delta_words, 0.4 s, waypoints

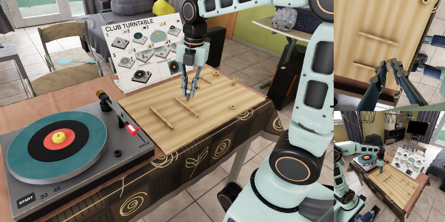R 90 432 656, 0 100 1, 93 0 -37, 16. Base. Camera 583, 1 63 78, 100 -2 0

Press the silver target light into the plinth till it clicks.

R left 97 up 17 near 77 tipnear 1 ccw 24 close 16
